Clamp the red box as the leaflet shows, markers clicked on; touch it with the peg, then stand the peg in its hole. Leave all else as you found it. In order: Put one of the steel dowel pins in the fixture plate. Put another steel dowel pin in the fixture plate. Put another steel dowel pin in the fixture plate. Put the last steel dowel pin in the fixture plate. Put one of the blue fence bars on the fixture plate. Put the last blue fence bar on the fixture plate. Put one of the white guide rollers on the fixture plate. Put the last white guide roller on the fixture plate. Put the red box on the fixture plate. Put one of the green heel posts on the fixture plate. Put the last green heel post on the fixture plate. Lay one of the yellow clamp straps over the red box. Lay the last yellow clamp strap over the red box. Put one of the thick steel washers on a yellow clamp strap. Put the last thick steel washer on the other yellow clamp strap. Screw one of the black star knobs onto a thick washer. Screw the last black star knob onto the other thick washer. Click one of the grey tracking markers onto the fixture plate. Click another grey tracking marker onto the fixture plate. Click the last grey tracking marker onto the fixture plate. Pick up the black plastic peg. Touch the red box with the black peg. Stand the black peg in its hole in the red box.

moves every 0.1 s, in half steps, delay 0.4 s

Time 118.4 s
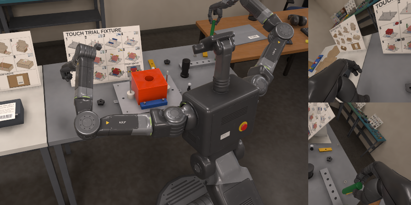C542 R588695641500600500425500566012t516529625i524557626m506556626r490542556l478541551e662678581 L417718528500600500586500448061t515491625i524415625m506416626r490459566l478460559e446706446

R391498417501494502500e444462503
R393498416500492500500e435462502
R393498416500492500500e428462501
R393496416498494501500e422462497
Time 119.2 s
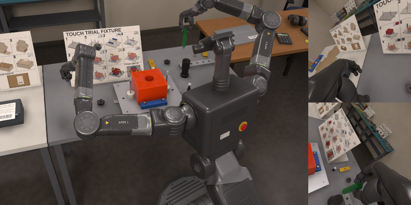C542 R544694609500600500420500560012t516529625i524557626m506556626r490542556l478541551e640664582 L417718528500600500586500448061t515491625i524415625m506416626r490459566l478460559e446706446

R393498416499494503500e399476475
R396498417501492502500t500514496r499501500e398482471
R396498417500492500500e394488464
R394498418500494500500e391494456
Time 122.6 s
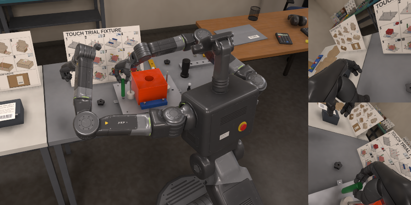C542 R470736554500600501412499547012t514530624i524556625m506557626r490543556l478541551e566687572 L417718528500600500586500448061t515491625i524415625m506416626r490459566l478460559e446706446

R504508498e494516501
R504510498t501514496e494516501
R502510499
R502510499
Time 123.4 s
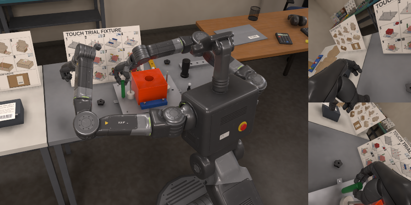C542 R469740554502600503412500547012t515530625i524556625m506557626r490543556l478541551e564691573 L417718527500600500586500448061t515491625i524415625m506416626r490459566l478460559e446706446

hold
hold
Rt501510497i499495498m500494497
Rt500503499i500499499m500498499
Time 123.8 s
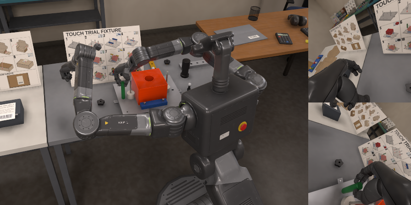C542 R469741554502600503412500547012t515530625i524556625m506557626r490543556l478541551e564692573 L417718527500600500586500448061t515491625i524415625m506416626r490459566l478460559e446706446

Rt500499500i500501500m500501500
R504492500t500499500i500502500m500502500
R504470500t500499500i500502500m500502500
R503442501t500498500i500502500m500502500
R503412501t500495500i500508500m500507500r500499502l500499501
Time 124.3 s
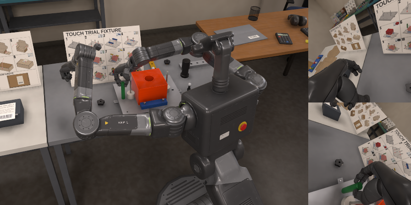C542 R469741554502600503412500547014t515528625i525557625m507557626r490543556l478541551e564692573 L417718527500600500586500448061t515491625i524415625m506416626r490459566l478460559e446706446

R511398504500502500500t500490500i499513500m500514499r500498503l500499503
R542410525501504502500i499513500m500513499r501497504l501498506e534456513
R577440551500506500500t500496500r500499506e565464543
R601472571498506501500t500501500r500500504l500500502e592484569
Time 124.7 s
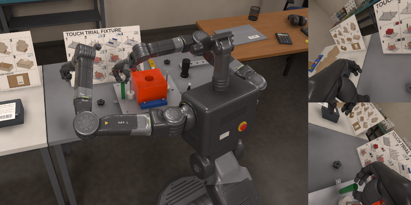C542 R469732555502600503412500547020t515526625i525561625m507561627r490543556l478541551e565688572 L417718527500600500586500448061t515491625i524415625m506416626r490459566l478460559e446706446

R611490578498506501500r500500502l500500502e599500572
R614496581498506501500r500500502e608502566
R614500576499506498500r500500502l501499503
R613500577499506498500r500500502l500500502
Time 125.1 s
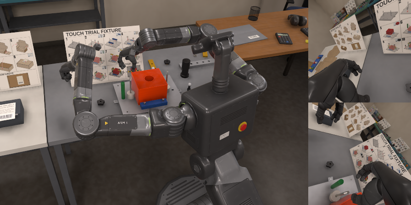C542 R482719563501600504413499550040t515519625i524574625m507574626r490541563l479539556e576681579 L417718527500600500586500448061t515491625i524415625m506416626r490459566l478460559e446706446

R613496577r500500502
R615500578500504500500l500500501e619518533
R615500578500506500500e619516522
R613498579497506499500
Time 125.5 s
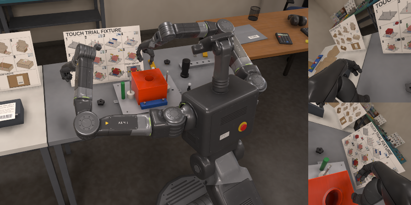C542 R504719578501600503415499553039t515520625i524574625m507574626r490541565l479539559e599683591 L417718528500600500586500448061t515491625i524415625m506416626r490459566l478460559e446707446

R613498579497506499500
R611500578
R613498579500506500500e605526491
R613498577e598522483
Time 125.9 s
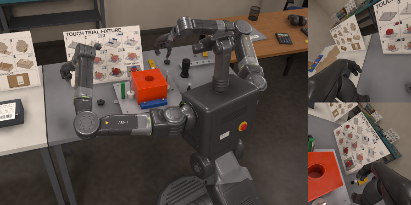C542 R527719594500600502417499556039t515520625i524574625m507574626r490540566l478539560e623687596 L417718527500600500586500448061t515491625i524415625m506416626r490459566l478460559e447706445

R613496577500506500500e593524479
R613498577500506500500e585526475
R613498579500506500500
R613498579499506498500
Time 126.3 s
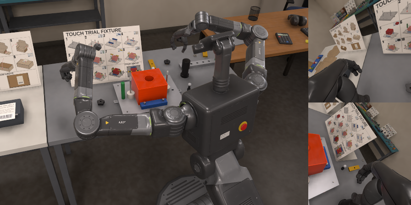C542 R549719610500600502419499559039t515520625i524574625m507574626r490540566l478539560e645693594 L417718528500600500586500448061t515491625i524415625m506416626r490459566l478460559e446706445

R611498578
R610498576500506500500
R613498577500506500500e547516473
R613498577500506500500e536508478
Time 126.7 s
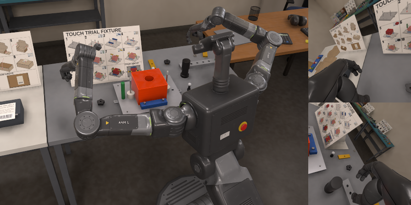C542 R571719626500600501422499562039t515520625i524574625m507574626r490540566l478539560e661698589 L417718528500600500586500448061t515491625i524415625m506416626r490459566l478460559e446706446

R610502576500506500500e527506482
R598522568500506500500
R579544555500506500500
R549562531
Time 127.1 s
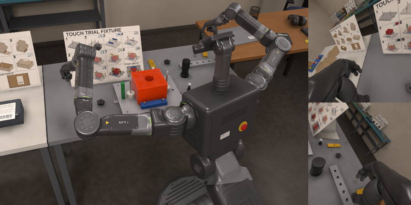C542 R593719641500600501424500565039t515520625i524574625m507574626r490540566l478539560e670701584 L417718528500600500586500448061t515491625i524415625m506416626r490459566l478460559e446706445

R520566511
R502544499
R499516498
hold
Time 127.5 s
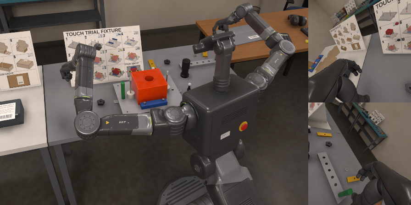C542 R610727652500600500426500568039t515520625i524574625m507574626r490540566l478539560e674705581 L417718528500600500586500448061t515491625i524415625m506416626r490459566l478460559e446706445

hold
hold
hold
R499496498
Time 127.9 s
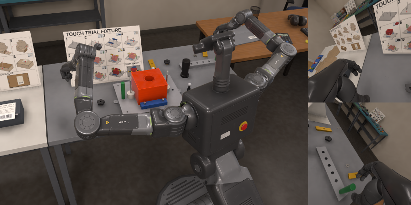C542 R610733653500600500426500568039t515520625i524574625m507574626r490540566l478539560e676707580 L417718528500600500586500448061t515491625i524415625m506416626r490459566l478460559e446706445

R497496497
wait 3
R501512497t500504500i500497500m500497500
R501526497498500501500t500506500i500495500m500494500
R503536497i500495500
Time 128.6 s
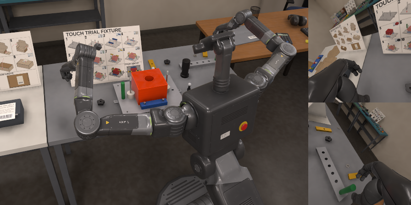C542 R609733653500600501426500568039t515520625i524574625m507574626r490540566l478539560e675706580 L417718528500600500586500448061t515491625i524415625m506416626r490459566l478460559e446706445

R503536497t500505500i500495500m500494500
R501528497t500505500i500495500m500494500
R501518497t500505500i500495500m500494500
Rt500505500i500495500m500494500
Rt500505500i500495500m500494500
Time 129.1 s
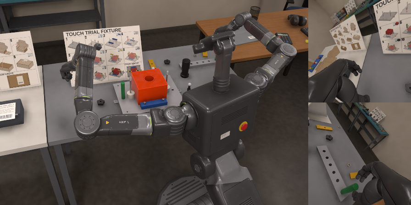C542 R609737652500600500426500568029t515525625i524569625m507569626r490540566l478539560e676708579 L417718528500600500586500448061t515491625i524415625m506416626r490459566l478460559e446706445

R499498498t500503500i500495500m500494500
Rt500500499i500494500m500499499
Rt500505499i500499500m499497499
Rt501511497i499498499m499496498r500500499l501500499
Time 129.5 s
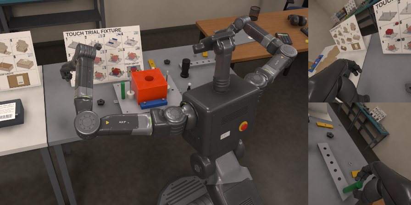C542 R610741652500600500426500568016t515531625i524563626m507561626r490540566l478539560e677709579 L417718528500600500586500448061t515491625i524415625m506416626r490459566l478460559e446706445

Rt501514497i499497498m500494498r500500497l501500497
Rt501512497
Ri499495498r500500497l501500497
Rt501510497r500500497l501501497
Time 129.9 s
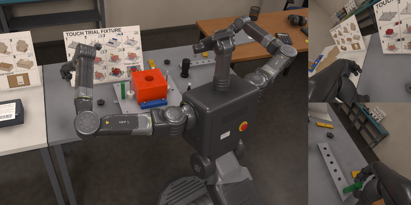C542 R610741652500600500426500568014t515531625i524560626m506560626r490540566l478539560e677709579 L417718528500600500586500448061t515491625i524415625m506416626r490459566l478460559e446706446

hold
R502486499r500500497l500500498
R502464499r500500497l500500498
R491444489
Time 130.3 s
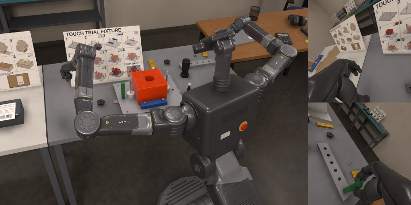C542 R610742652500600500426500568013t515533625i524560625m507560626r490540563l479539556e677709579 L417718528500600500586500448061t515491625i524415625m506416626r490459566l478460559e446706446

R475438472r500501497l500501498
R452450447t501512497i499494498m499493497
R430474420t501513496m499492497e502488499
R413492403t501514496i498493498r499501499l500501499
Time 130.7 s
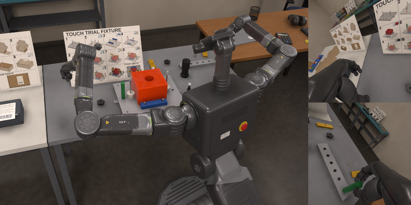C542 R610738652500600500426500568013t515532625i524560625m507560626r490540559l479540553e676708579 L417718528500600500586500448061t515491625i524415625m506416626r490459566l478460559e446706445

R407498397
R407500397r500501499l500501499
R407500397i499493498r500502499
R407500399e458480529
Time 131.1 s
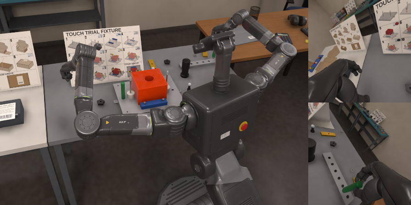C542 R599730641500600500426500568012t515533625i524560625m506559626r490541557l479540552e676705579 L417718528500600500586500448061t515491625i524415625m506416626r490459566l478460559e446706446

R407498399e447476534
R407498397501502502500e434474538
R408500396e419474540
R406498395e408468540
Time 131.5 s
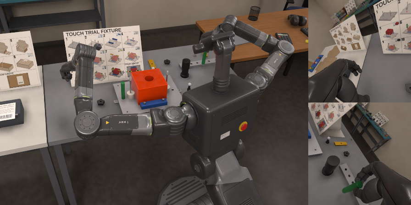C542 R580731620500600500426500568012t515533625i524560626m506559626r490543556l478542551e669703584 L417718528500600500586500448061t515491625i524415625m506416626r490459566l478460559e446706446

R409500398498500501500e395464535
R409500398e379464529
R407500397e373464523
R422508412e383474512
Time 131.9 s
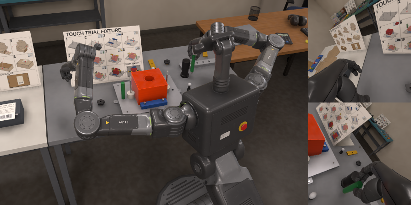C542 R560731600500600501427499568012t515533625i524560626m506559626r490543556l478542551e654698592 L417718528500600500586500448061t515491625i524415625m506416626r490459566l478460559e447706445

R451526443
R479528472
R496518491
hold
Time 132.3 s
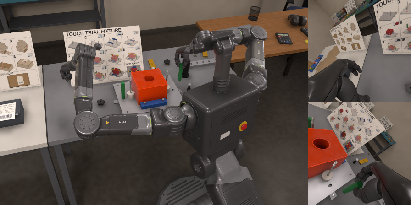C542 R541732580499600500427500568012t515533625i524560626m506559626r490543556l478542551e629691597 L417718528500600500586500448061t515491625i524415625m506416626r490459566l478460559e447706445

hold
Rt500514496
hold
hold
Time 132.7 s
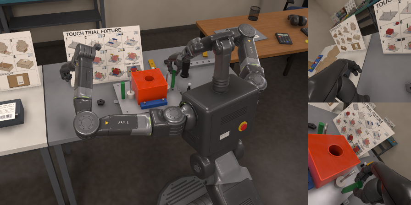C542 R537736575499600500427500568012t515533625i524560626m506559626r490543556l478542551e624692597 L417718528500600500586500448061t515491625i524415625m506416626r490459566l478460559e446706446

R504498500
hold
R504498500
hold
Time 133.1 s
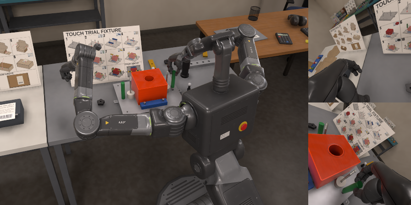C542 R536736575499600500427500568012t515533625i524560626m506559626r490543556l478542551e624692597 L417718527500600500586500448061t515491625i524415625m506416626r490459566l478460559e447706445

hold
hold
R504498500503500501500
hold
R504500498504500498500
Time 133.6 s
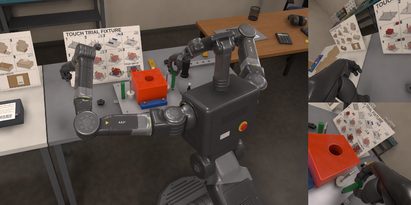C542 R537736575499600500427500568012t515533625i524560626m506559626r490543556l478542551e625692597 L417718527500600500586500448061t515491625i524415625m506416626r490459566l478460559e447706445

R504504498502500499500
R504510498
R504512498
R504510498
R502508499
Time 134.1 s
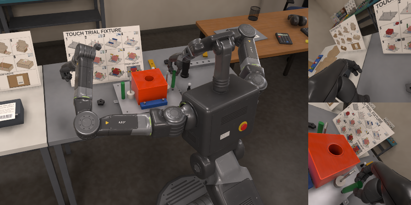C542 R537737575500600502427499568012t515533625i524560626m506559626r490543556l478542551e624692597 L417718527500600500586500448061t515491625i524415625m506416626r490459566l478460559e446706445

R502510499
R502510499
R504510498
hold
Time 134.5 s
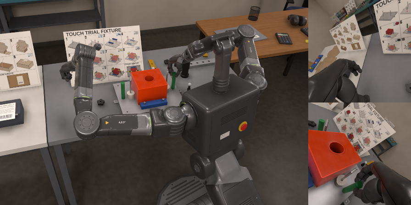C542 R537739575500600502427499568012t515533625i524560626m506559626r490543556l478542551e624693598 L417718527500600500586500448061t515491625i524415625m506416626r490459566l478460559e446706445

hold
Rt500512496m500493497
R503496501t500506499i499497499m500497499
Rt500499500i500501500m500501500
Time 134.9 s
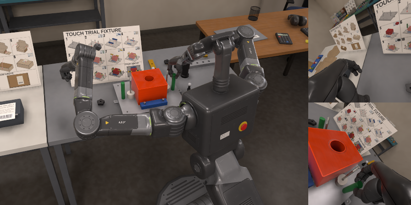C542 R537741575500600502427499568012t515533625i524560626m506559626r490543556l478542551e624695598 L417718527500600500586500448061t515491625i524415625m506416626r490459566l478460559e446706445

R502494499
R502474499t500499500i500502500m500502500
R504452500t500498500i500502500m500502500
R516440512500502500500t500496500i500504500m500504500
R534446527500506500500t500492499i500509499m500510499r500498504l500499504e540476491
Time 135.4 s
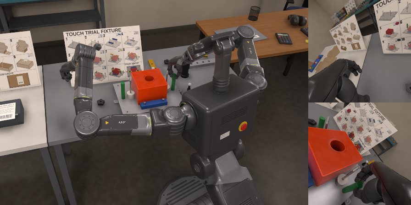C542 R537741575500600502427499568015t515531625i524561626m506561626r490543556l478542551e624695598 L417718527500600500586500448061t515491625i524415625m506416626r490459566l478460559e446706445

R558452553500512500500t500488499i500513500m500514499r500499503l500499503e573488492
R580460572498516501500t501486500i500515500m500516499r500498507l501498506e596500484
R594464583498520501500r500499504l500499503
R596464584498520501500m500505500r500500504l500500503
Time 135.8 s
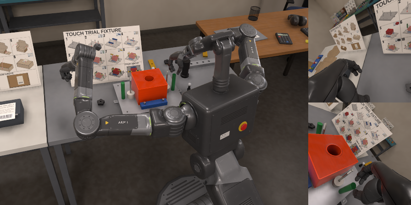C542 R540732577500600502428499569024t514527625i524566625m506565626r490543557l478541551e628690597 L417718527500600500586500448061t515491625i524415625m506416626r490459566l478460559e446706445

R594464583499518498500r500500502l500500502
R589466579499518498500r500500502
R577472566499516498500
R560478552500512500500r500500501l501500501e545506478
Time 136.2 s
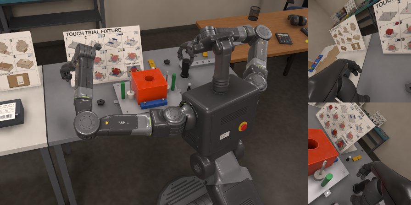C542 R557724593499600501437499578053t515513625i524580625m506581625r490541563l478540557e648692593 L417718528500600500586500448061t515491625i524415625m506416626r490459566l478460559e446706446

R534486529r500499501
hold
R502498499r500499501
hold
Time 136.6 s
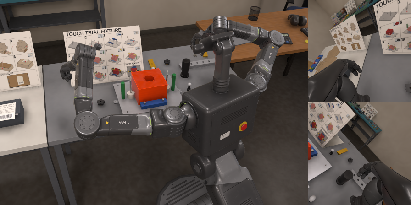C542 R572719606500600500446500584054t515512625i524581625m506581625r490541565l478539558e661695588 L417718528500600500586500448061t515491625i524415625m506416626r490459566l478460559e446706446

hold
hold
hold
R501498497
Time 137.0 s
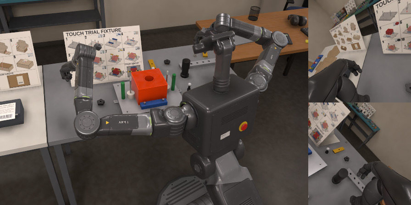C542 R573718608500600500446500584054t515512625i524581625m506581625r490540566l479540559e662695587 L417718528500600500586500448061t515491625i524415625m506416626r490459566l478460559e447706445

R501498497500502500500
R501498497
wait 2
B499499505
B496494518
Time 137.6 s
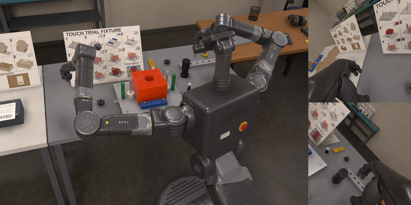C542 R573718608500600500447500585054t515512625i524581625m506581625r490540566l479540559e662695587 L417718528500600500586500448061t515491625i524415625m506416626r490459566l478460559e447706445

B492488536
B489483552
B487481561
B487480562
B488483554
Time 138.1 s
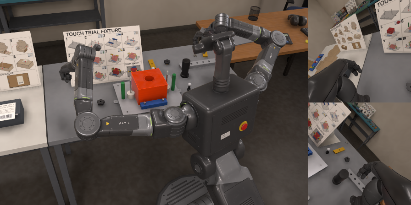C542 R570718607500600500444500583054t515512625i524581625m506581625r490540566l479540559e659695591 L417719522500600499587499451061t515491625i524415625m506416626r490459566l478460559e451706439

B491487542
B495493523
hold
hold
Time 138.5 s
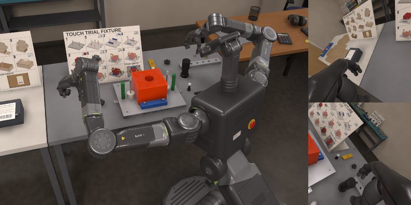C542 R558718603500600500431500572054t515512625i524581625m506581625r490540566l479540559e648695603 L422718493500600500594500467061t515491625i524415625m506416626r490459566l478460559e469706416

hold
hold
hold
hold
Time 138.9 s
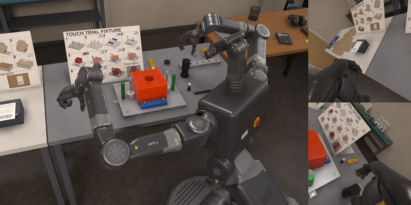C542 R554718602500600500427500568054t515512625i524581625m506581625r490540566l479540559e645695605 L424718483500600500596500473061t515491625i524415625m506416626r490459566l478460559e474706412

hold
hold
R486512513500490500500
R466526528500478500500
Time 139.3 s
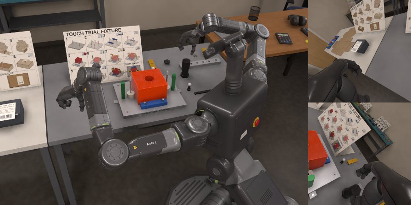C542 R554718601500600500427500568054t515512625i524581625m506581625r490540566l479540559e645695605 L424718483500600500596500473061t515491625i524415625m506416626r490459566l478460559e474706412

R446544546500466500500
R431556557500456500500
R423564563500452500500
R422564565501450502500e448526512
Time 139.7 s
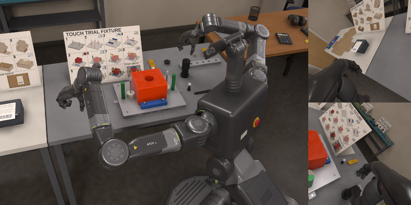C542 R551720604500600500422500563054t515512625i524581625m506581625r490540566l479540559e644696606 L424718483500600500596500473061t515491625i524415625m506416626r490459566l478460559e474706412

R422564565501450502500
R420562566501450502500
R419564564501450502500
R421562563501452502500
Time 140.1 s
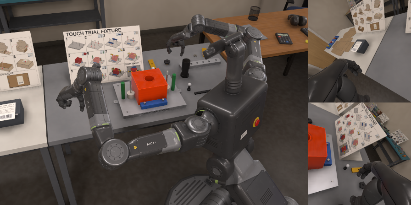C542 R536733616501600499407501536054t515512625i524581625m506581625r490540566l479540559e635702608 L424718484500600500596500473061t515491625i524415625m506416626r490459566l478460559e474706412

R429556557501454502500
R437548552501460502500
R449544542502466504500
R463548530501476502500
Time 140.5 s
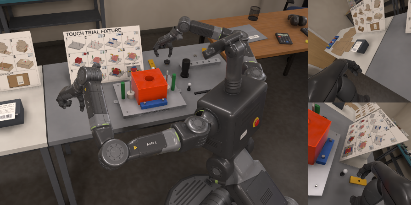C542 R520746629501600500400501502054t515512625i524581625m506581625r490540566l479540559e617708609 L424718483500600500596500473061t515491625i524415625m506416626r490459566l478460559e474706412

R477546517501484502500
R491528508
R499510503
hold
